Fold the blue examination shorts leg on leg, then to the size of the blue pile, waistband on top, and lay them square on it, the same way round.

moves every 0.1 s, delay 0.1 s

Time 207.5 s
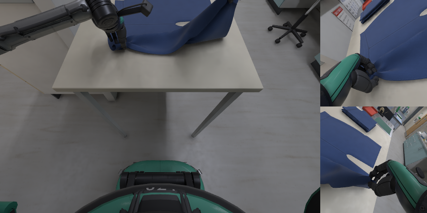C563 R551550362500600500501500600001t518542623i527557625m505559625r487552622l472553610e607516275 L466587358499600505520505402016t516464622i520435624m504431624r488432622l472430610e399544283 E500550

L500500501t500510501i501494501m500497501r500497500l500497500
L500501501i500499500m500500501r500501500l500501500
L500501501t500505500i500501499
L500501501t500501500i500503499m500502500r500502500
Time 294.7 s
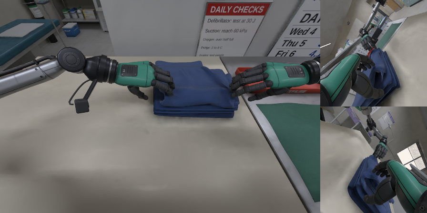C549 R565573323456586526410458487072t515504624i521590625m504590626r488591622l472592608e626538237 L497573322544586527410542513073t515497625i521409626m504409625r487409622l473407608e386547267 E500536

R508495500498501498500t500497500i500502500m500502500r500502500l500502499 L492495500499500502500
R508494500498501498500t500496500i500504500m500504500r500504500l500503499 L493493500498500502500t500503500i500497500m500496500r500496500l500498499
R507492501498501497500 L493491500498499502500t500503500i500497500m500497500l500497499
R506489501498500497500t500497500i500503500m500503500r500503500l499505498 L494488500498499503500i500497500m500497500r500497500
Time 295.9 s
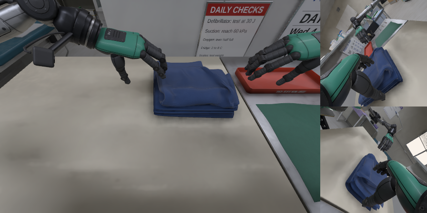C549 R573555324473595518404474495090t515495624i521599625m503599626r487600622l472599605e625536241 L488555323526595518404526505090t515506624i521401626m504401625r487401622l472401605e386536269 E500536

hold
R500499500
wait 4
L499500500
hold
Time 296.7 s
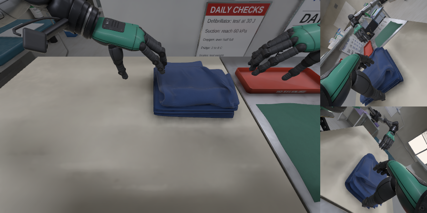C549 R574553324476595517403476496090t515495624i521599625m503599626r487600622l473599605e625536243 L488553323524595517403524504090t515506624i521401626m504401625r487401622l472401605e387534271 E500536

hold
hold
Lt505497501i500497499m500499500l501501500
Lt533478500i501488496m500492500r500496499l501500500
Lt556449487i503469484m500475496r499485497l498495498
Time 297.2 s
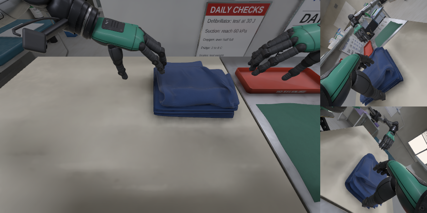C549 R574553324475595517403476496090t515495624i521599625m503599626r487600622l473599605e625536243 L488553324524595517403524504090t517504625i521400625m504400625r487401622l472402605e387534271 E500536

Lt553424468i505462475m500459487r498474491l494489494
Lt518415453i504471479m500460482r496466483l489480484
Lt487434460m500472483r496471481l490481483
Lt480465478i501493493m500487489r498486489
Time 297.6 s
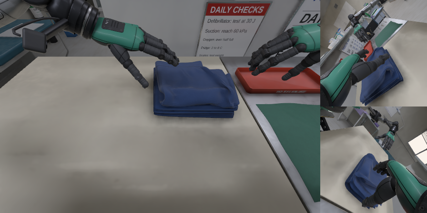C549 R574553324476595517403476496090t515495624i521599625m503599626r487600622l473599605e625536243 L488553324524595517403524504046t577420589i526361602m504356611r484369610l465388597e387534271 E500536

L500500500t489488493m500494493r499491492
Lt494496499m500497496r500495495
Rt505502501i500503499 Lt498498499m500497496l499498497
Rt531520501i501513496m500509499r500504499 Lt496498499
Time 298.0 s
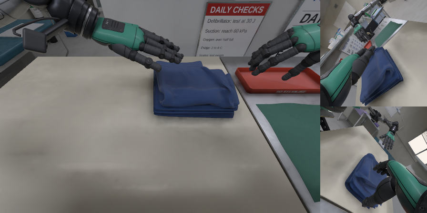C549 R574553324475595517403476496090t515495624i521599625m503599626r487600622l473599605e625536243 L488553324524595517403524504030t559398575i527356597m504349606r483356598l460379588e387534271 E500536

Rt555549488i503526488m501523497r499512497l497504498
Rt554575469i504534479m501541487r497532487l493512492 Ll500498497
Rt521585453i504530477m501544477r496538480l490518487
Rt489567459m500526484r496530481l491518484
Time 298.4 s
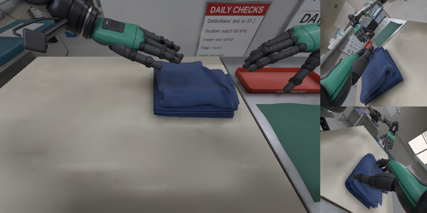C549 R574553324475595517403476496065t576551607i524629610m504631619r486621615l469605602e625536243 L488553324524595517403524504028t555396574i527356597m504350606r483355597l460379588e387534271 E500536

Ri502509490m500511491l493515485
Rt489513492i501504496m500505495r499506494
Rt492504499l498505494
R496504501499500501500t495502500l499503496 L504504501499500499500
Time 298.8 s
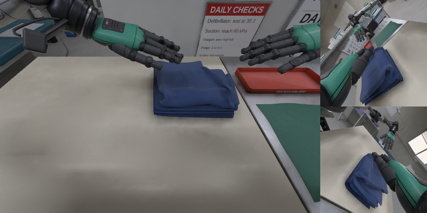C549 R574553324475595517403476496031t560602575i527643597m504652604r482644599l461620589e625536243 L488553324524595517403524504028t555396574i527356597m504350606r483355597l461379588e387534271 E500536

R490512502498500504500t499501500r500500499 L510512502498500496500
R485518503497499507500t501500499r500500499 L514518504497501493500
R484520504497499508500t500500499r500500499 L515520504497501492500
R485519504497499507500t498501500 L514519504497500493500
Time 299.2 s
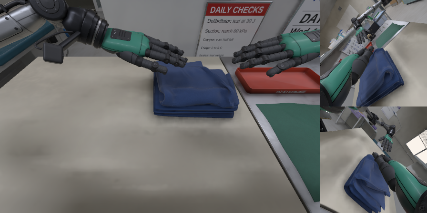C549 R569558325469594514405469496031t559603574i527644597m504653602r482645597l461620589e624537244 L492558325531594514405531504028t555396574i527356597m504350606r483355597l461379588e388537272 E500536

R487518503498499507500t498501500 L513519503498500493500e504511503
R488517502498500507500 L512518503498501494500
R489517502498500506500t501500500 L512517503498501494500
R490517502498499505500t499500500r500500501 L510517503498501494500
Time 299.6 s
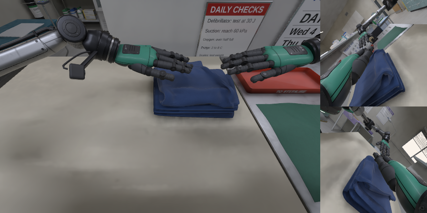C549 R563565326460591510408460496030t556604574i527644597m504653602r482645597l461620589e624540246 L498565326540591510408539503028t555396574i527356597m504350606r483355597l461379588e390542273 E500536

R491517502498499505500 L509517502498500495500
R492516502498500505500 L508516502499500496500
R493515502498500504500t498501500 L507515502499500496500
R494514501498499503500 L506515501499501496500
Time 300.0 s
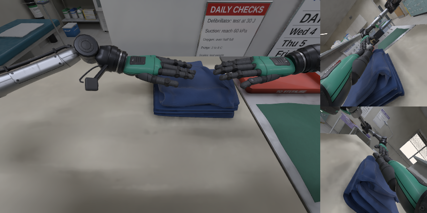C549 R559572327454588507411454497030t556604574i527644597m504653602r482645598l461620589e623543248 L502572327546588508411546503028t555396574i527356597m504350606r483355597l461379588e393548274 E500536

R495513501499499503500t501500500 L504514501498501497500
R496514500499500502500 L503514501
R498513500499500501500t501500500 L502513500499500499500
R499512500 L501513500
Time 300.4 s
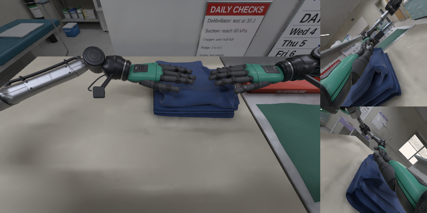C549 R557578327450587505413451497030t557604574i527644597m504653602r482645598l461620589e622546249 L504578327549587505413549503028t555396574i527356597m504350606r483355597l461379588e394553275 E500536

R501512500499500501500t499500500 L499512500e500503499
R502512500t498501500 L498512500499500500500e500502499
R502511499499500500500t499500500 L498511499
R503510499 L497510499
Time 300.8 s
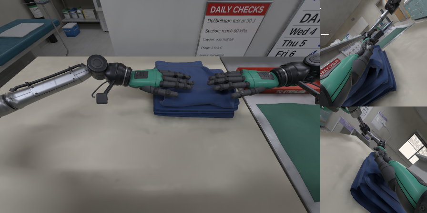C549 R558583327450586504414450497029t555604574i527644597m504653602r482645598l460620589e621548250 L504584327550587504413550502028t555396574i527356597m504350606r483355597l461379588e395555274 E500536

R504510499 L496510499
R504509500t501500500 L496509499499500500500
R503509499 L496509499
R503508499 L496508499
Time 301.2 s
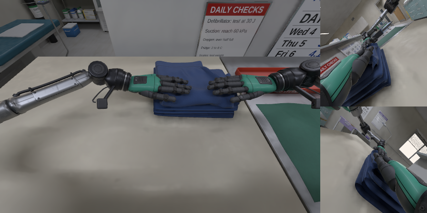C549 R559588327450586503414450498029t556604574i527644597m504653602r482645598l460620588e621549250 L503588327550587503413550501028t555396574i527356597m504350606r483355597l461379588e394557273 E500536

R503508499 L496508499
R503507499t501500500 L497507499
R503507499l500502497 L497507499
R503506499 L497507499
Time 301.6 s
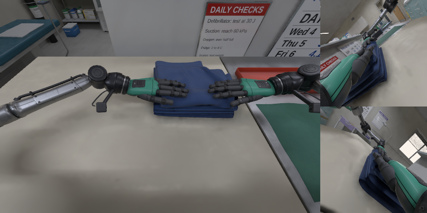C549 R560591327450586503413450498030t557604574i527644597m504653602r482645598l460621588e621550249 L501591326550586503413550501028t555396574i527356597m504350606r483355597l461379588e394558272 E500536

R503506499t498500500 L497507499m501496495
R503506499t499500500 L497506499m501496494
R503506499e500498501 L497506499m501496494
R503506499 L497506499m500496494
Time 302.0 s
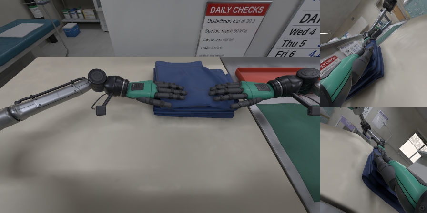C549 R562594326450586503414450498030t555604574i527644597m504654601r482645598l461620589e621550249 L500594326550586503414550501029t555396574i527356597m504347603r483355597l461379588e393559271 E500536

R503505500m500499501 L497506499i500501500m500497495
R502506499m500499502 L497506499t500500501m500497494
R502505499i500499501m500498502 L497506499i500501501m501498494
R503504499m500497503l499503496 Lt500501501m501497494
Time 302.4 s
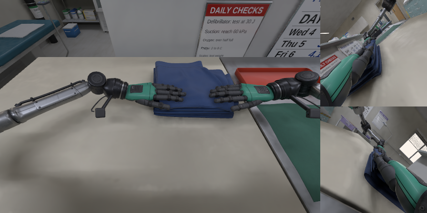C549 R562596326450586504414450498031t556604574i527645596m504655600r482645598l461621588e621550250 L499596326550586503414550501031t556396574i527356596m504344599r483355597l461379588e393560270 E500536

R502503500i500498502m500497503l499503495 L498505500t501501501m501498495l499497496
Rm500497503l499503495 L499504501t500501502i500502503m500500498l499497495
Rm500497504l499503495 Lm500504505l499497495
Ri500497503l499502496 Li500503503m500505508r499501501l500499496
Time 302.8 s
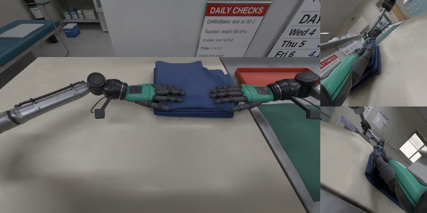C549 R563596326449586504414450498030t556604574i527644595m504654601r482645598l460622586e621550250 L499596326550586503414550501033t557396573i527355595m505342594r483354597l460378586e393561270 E500536

Rr500499500l499502496 Lt500501502i500503503l500498495
Rl500502495 Lt499501502i500503503m500502504l500499497
R501502500499500499500i500498503m501497504l499502494 Lt500501502m499504505l500500501
Rm501496504r500500499l499503493 Lt498501502m499504506r500501501l500500501
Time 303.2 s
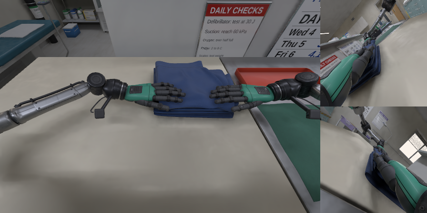C549 R563596326449586504414449498030t556604574i527644596m504654601r482644598l460623585e621550250 L499596326551586503414551501031t556396574i527356596m505344599r482355597l460376582e393561270 E500536

Rl500501497 Ll500502503
Rl501499502 Lm500504505r501500500l500501501
Ri500497503r500500501 Lm500503503
Li499502503
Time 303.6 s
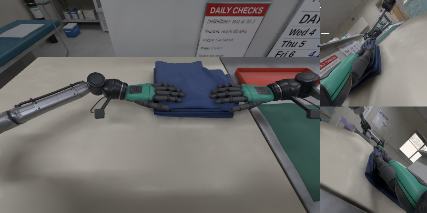C549 R563596326449586503414449498030t556604574i527644596m504653602r482644597l460624582e621550250 L499596326551586503414551501030t555396574i527357597m504346601r482356598l460377585e393561270 E500536

Rl500499502 Lm500504504
Lm500505505
hold
Lm500504505
Lt500500501i499502502
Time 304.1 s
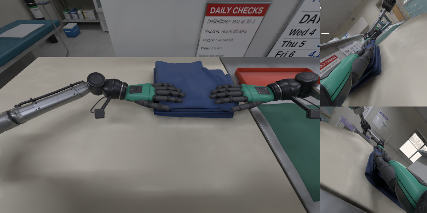C549 R563596326449586503414450498029t556604574i527643597m504653602r482645598l460623585e621550250 L499596326551586503414551501030t555397575i527357597m504347602r483355598l460377585e393561270 E500536

Rm501498503
hold
Li500502501
hold
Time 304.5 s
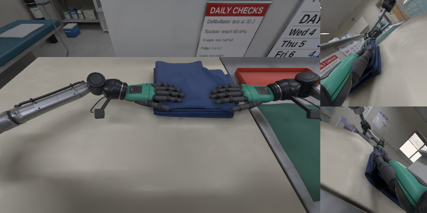C549 R563596326449586503414450498029t556604574i527643597m505653602r482645598l460623585e621550250 L499596326551586503414551501029t556396574i526357597m504347603r483355598l460377585e393561270 E500536

R500501501i499498503 Lt500501501m500503503
R500498501m501498502 L500500501i500501501
R500494500 L500496501t499500501
R501491500 L500493501i500501502m500503502
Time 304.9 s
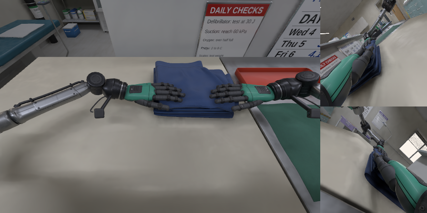C549 R563595326450586503414450498029t556604574i527643598m505653603r482644598l460623585e621550250 L499595326551586503414551501029t556397575i527358597m504348603r483355598l460377585e393560270 E500536

R501490500m500499501 L499490501e498491503
R500489500m500499500 L499488500i500499500m500501501
R500488500i500501498m499501499 L500488500500500501500t501500499i500499499
R500487500m499502498 L500488500i500499498m500498498
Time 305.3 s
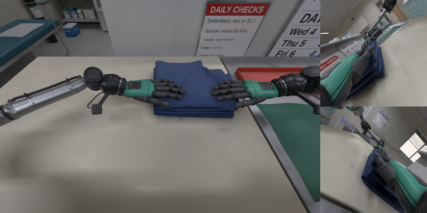C549 R563591326450587503413450498027t556604574i526641600m505651604r482644598l460623585e621549248 L498591326550587503413550501028t556396575i527357598m504350605r483355598l460377585e392557270 E500536

R500487500500500499500i501502497 L500487500t500500499m500497497
R500487500 L500486500i500499499
R501486500 L500486499500500501500
R501486500 L499486499
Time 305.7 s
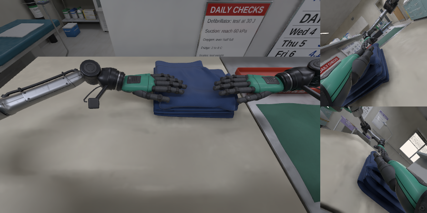C549 R563585326451587503413451498029t556604574i527643597m504653602r482644598l460623585e622547248 L498585326549587503413549501030t555396574i527356596m504346602r483355598l460377585e391555271 E500536

R501485500500500499500 L499486500
R501485499 L499485500500500501500
R502485499500500498500 L497484500
R504484499500500497500 L495484499500500502500
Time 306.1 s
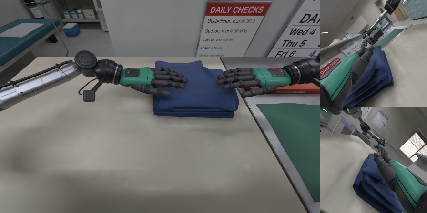C549 R564580326452588503412452498029t556604574i527643597m504653602r482644598l460623585e622546248 L498580326548588503412548501030t556396574i527356597m504346602r483355598l460377585e391553271 E500536

R506483498501500497500 L493483499500500503500
R507483497501500496500 L490482499501500504500
R509482497500500495500 L489482498501500505500e494484498
R510481497500500494500 L487481497500499506500
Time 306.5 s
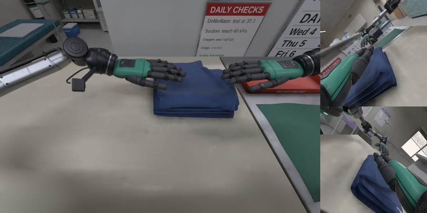C549 R567573325457590504410457498029t556604574i527643597m504653602r482644598l460623585e623543246 L494573325544590504410544502030t556396574i527356597m504346602r483355598l460377585e389549271 E500536

R511481497501501494500 L486480498500499506500
R512480496501501493500 L484480498501500507500
R513479496501500493500 L483479498501500507500
R514479496501500492500 L482478497501500508500
